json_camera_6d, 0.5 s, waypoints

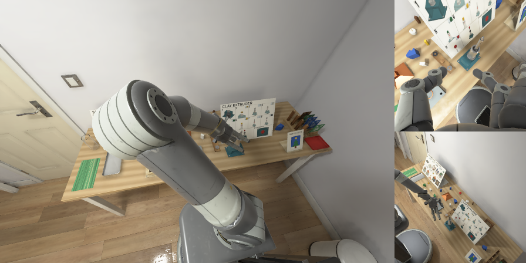R 164 23 848, 35 17 92, 80 46 -39, 59, tips 0 -42 176, 30 125 157, 0 40 179, -30 125 157. Camera 1697, 0 -64 -77
{"arm": {"position": [0.164, 0.023, 0.848], "rotation": [0.489, -0.872, -0.023, 0.798, 0.458, -0.393], "gripper": 0.059, "thumb": [0.000, -0.042, 0.176], "index": [0.030, 0.125, 0.157], "middle": [0.000, 0.040, 0.179], "ring": [-0.030, 0.125, 0.157]}}

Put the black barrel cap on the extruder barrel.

{"arm": {"position": [-0.014, 0.094, 0.883], "rotation": [0.295, -0.952, 0.078, 0.934, 0.270, -0.233], "gripper": 0.059, "thumb": [0.000, -0.042, 0.176], "index": [0.030, 0.124, 0.157], "middle": [0.000, 0.040, 0.178], "ring": [-0.030, 0.125, 0.157]}}
